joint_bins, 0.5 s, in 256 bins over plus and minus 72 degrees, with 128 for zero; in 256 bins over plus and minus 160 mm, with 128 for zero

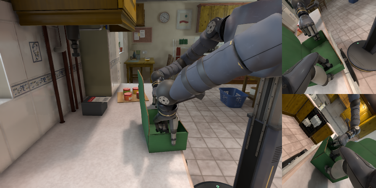R joints 15 50 -40 110 91 -43 -71, 421 -119 959, 25 32 -91, 3 94 34, 11, tips 16 38 122, 24 65 126, 6 64 125, -10 43 56, -22 42 51. L joints 89 28 -123 91 -61 42 128, 451 85 953, -11 21 -97, 14 97 19, 4, tips 14 -31 124, 26 -50 125, 6 -50 123, -10 -43 56, -22 -42 51. Torso joints 846. Base. Camera 680 547 1305, -22 -92 -32, -97 24 -1

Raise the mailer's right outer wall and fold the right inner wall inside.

137 124 117 146 61 112 182 38 126 108 136 130 143 133 129 141 134 128 128 128 128 128 128 128 128 128 128 128 128 128 0 130 128 128 128 127 128 128 128 128 128 128 128 128 128 128 128 128 128 128
